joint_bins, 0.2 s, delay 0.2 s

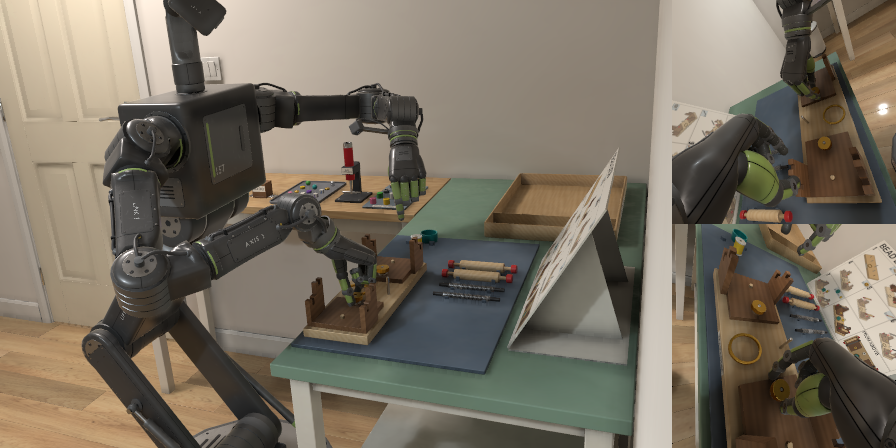R joints 43 48 -56 120 55 -64 11, 418 -107 58, 0 1 -100, 64 77 1, 7, tips -2 30 125, 32 60 126, 7 45 69, -10 42 62, -21 41 56. L joints 80 50 -79 111 92 -59 -11, 445 102 163, 0 0 -100, -35 94 0, 19, tips 15 -23 124, 15 -71 126, 6 -43 74, -10 -40 66, -22 -39 60. Torso joints 405. Base. Camera 927 -1214 608, -41 85 -31, 91 41 -9

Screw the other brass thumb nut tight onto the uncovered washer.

128 128 128 128 128 128 128 0 130 126 130 128 129 129 128 128 128 128 128 128 128 128 128 128 128 128 128 128 128 128 49 128 128 128 128 128 128 128 128 128 128 128 128 128 128 128 128 128 128 128
